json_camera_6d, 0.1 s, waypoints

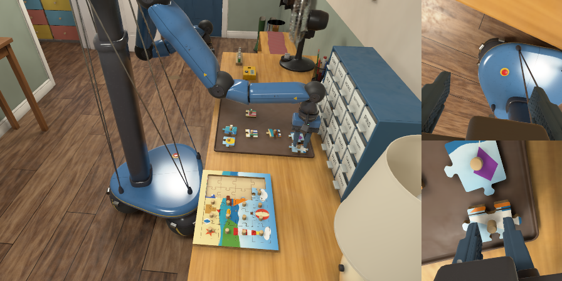R 347 9 1098, 0 77 64, 98 12 -14, 28. L -26 -387 1546, 0 77 64, 13 64 -76, 94. Base. Camera 750, 0 -77 -64
{"right": {"position": [0.347, 0.009, 1.098], "rotation": [0.180, -0.629, 0.756, 0.984, 0.118, -0.136], "gripper": 0.028}, "left": {"position": [-0.026, -0.387, 1.546], "rotation": [0.992, -0.080, 0.099, 0.127, 0.636, -0.761], "gripper": 0.094}, "base": [0.000, 0.000, 0.000]}

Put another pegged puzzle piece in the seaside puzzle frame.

{"right": {"position": [0.347, 0.014, 1.101], "rotation": [0.190, -0.632, 0.752, 0.982, 0.122, -0.146], "gripper": 0.028}, "left": {"position": [-0.026, -0.387, 1.546], "rotation": [0.992, -0.079, 0.100, 0.127, 0.638, -0.760], "gripper": 0.094}, "base": [0.000, 0.000, 0.000]}
